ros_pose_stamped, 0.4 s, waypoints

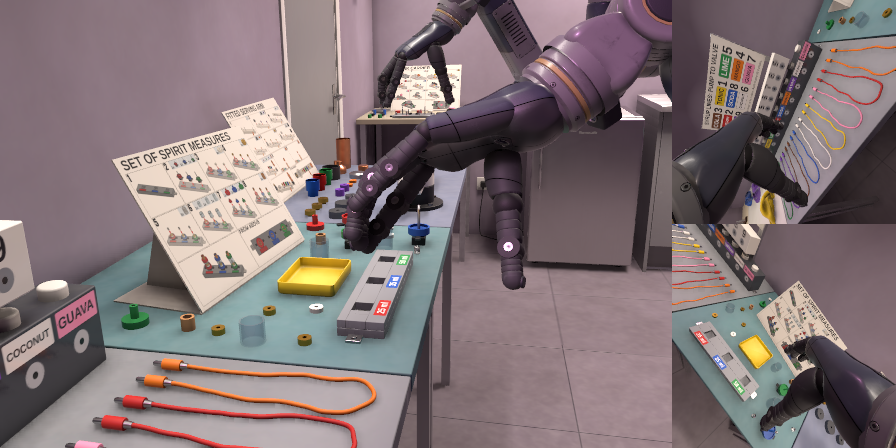R 351 -435 335, 0 0 -100, 100 0 0, 96, tips 15 -12 123, 21 106 124, 4 106 125, -13 107 122, -28 104 102. L 511 262 286, 36 35 -86, -83 55 -12, 96, tips 15 12 123, 21 -106 124, 4 -106 125, -13 -107 122, -28 -104 102. Base. Camera 636 703 447, -11 -95 -28, -99 12 -4
right_pose: {position: {x: 0.3510, y: -0.4350, z: 0.3354}, orientation: {x: -0.707, y: -0.707, z: 0.000, w: 0.002}}
right_gripper: {position: 0.0960}
right_thumb: {thumb_x: 0.0149, thumb_y: -0.0120, thumb_z: 0.1231}
right_index: {index_x: 0.0211, index_y: 0.1056, index_z: 0.1242}
right_middle: {middle_x: 0.0039, middle_y: 0.1063, middle_z: 0.1253}
right_ring: {ring_x: -0.0126, ring_y: 0.1067, ring_z: 0.1216}
right_little: {little_x: -0.0282, little_y: 0.1043, little_z: 0.1022}
left_pose: {position: {x: 0.5113, y: 0.2615, z: 0.2859}, orientation: {x: -0.470, y: 0.843, z: 0.068, w: 0.253}}
left_gripper: {position: 0.0960}
left_thumb: {thumb_x: 0.0151, thumb_y: 0.0120, thumb_z: 0.1231}
left_index: {index_x: 0.0211, index_y: -0.1057, index_z: 0.1242}
left_middle: {middle_x: 0.0040, middle_y: -0.1062, middle_z: 0.1253}
left_ring: {ring_x: -0.0125, ring_y: -0.1069, ring_z: 0.1215}
left_little: {little_x: -0.0281, little_y: -0.1044, little_z: 0.1022}
base: {forward: 0.0000, left: 0.0000, turn_left: 0.000}

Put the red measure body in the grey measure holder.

right_pose: {position: {x: 0.3510, y: -0.4350, z: 0.3357}, orientation: {x: -0.707, y: -0.707, z: 0.000, w: 0.001}}
left_pose: {position: {x: 0.4046, y: 0.2700, z: 0.1836}, orientation: {x: -0.459, y: 0.888, z: 0.013, w: 0.024}}
